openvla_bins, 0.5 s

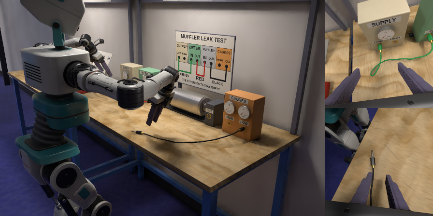R -48 60 1359, -31 77 56, 59 -30 75, 36. L -371 -235 1915, 35 66 67, 65 35 -68, 100. Base. Camera 585, 0 -94 -33

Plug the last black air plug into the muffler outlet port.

104 136 133 125 89 123 71 128 128 128 128 128 128 200 128 128 128
